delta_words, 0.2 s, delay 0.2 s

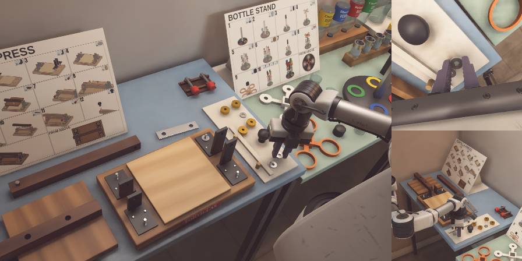R 341 832 682, 0 100 1, 100 0 1, 20. Base. Camera 1666, 9 74 66, 99 -12 0

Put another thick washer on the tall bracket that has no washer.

R left 72 up 36 near 49 tipaway 0 close 5
